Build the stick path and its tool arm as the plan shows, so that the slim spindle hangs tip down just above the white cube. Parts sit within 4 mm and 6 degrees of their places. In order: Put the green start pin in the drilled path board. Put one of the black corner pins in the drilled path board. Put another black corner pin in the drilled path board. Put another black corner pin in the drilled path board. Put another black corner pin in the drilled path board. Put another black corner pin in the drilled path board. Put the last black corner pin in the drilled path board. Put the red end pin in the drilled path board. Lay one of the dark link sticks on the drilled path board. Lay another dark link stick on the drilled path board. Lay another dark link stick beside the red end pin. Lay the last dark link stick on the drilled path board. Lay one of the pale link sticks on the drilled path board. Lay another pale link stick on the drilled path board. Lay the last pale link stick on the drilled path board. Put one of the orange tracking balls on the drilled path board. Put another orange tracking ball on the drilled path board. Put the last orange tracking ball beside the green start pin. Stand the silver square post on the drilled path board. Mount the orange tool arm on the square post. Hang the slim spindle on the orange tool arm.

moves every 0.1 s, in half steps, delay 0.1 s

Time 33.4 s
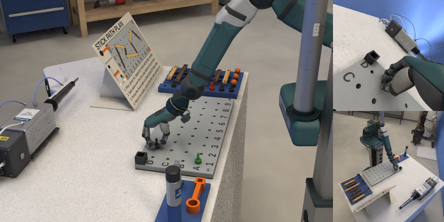C530 R488712566498600498401498517012t514532624i525557626m506561625e565586559

Rt500497500i500503500m500503500
Rt500495500i500505500m500505500
Rt501494500i501511500m500507500
Rt501494500i499509500m500505500
Rt501495500i498505500m500501500
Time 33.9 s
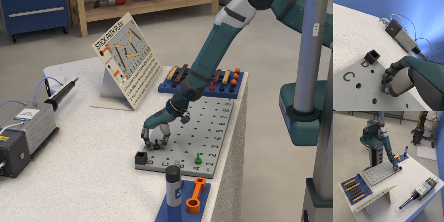C530 R488713566498600498401498517022t514527624i526563626m506566625e565587559

R501498501i498500500
R501478501
R500452503t500501500
R503430514500504500500t500503500
R507424534500506500500t500501500
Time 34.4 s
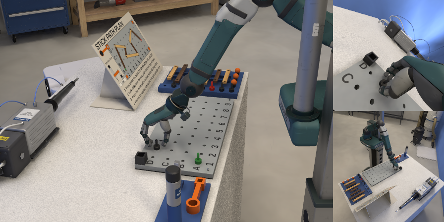C530 R488708566498600498401498517029t515523624i524568626m506568625e567583559

R510446569500512500500t500504499i500498499m500498499
R513478599501518499500t500499500i500499500m501500500
R513496616500522497500t500503500i500498500m500499500
R516500618501522499500t500506499i500497499m500498499
R518498620500522500500t501510498i499496499m500496499
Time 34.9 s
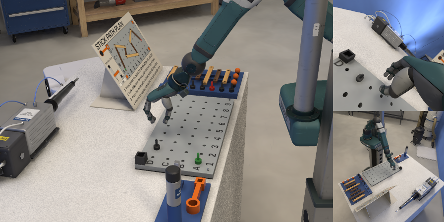C530 R490697582498600499404498527026t515526624i524566625m506567625e574577566

R518500620501520499500t500499500i500502500m500501500
R518500620501520499500m500503501
R516500621501520501500t499494502m500503501
R518500620500520500500
R519500621501518499500
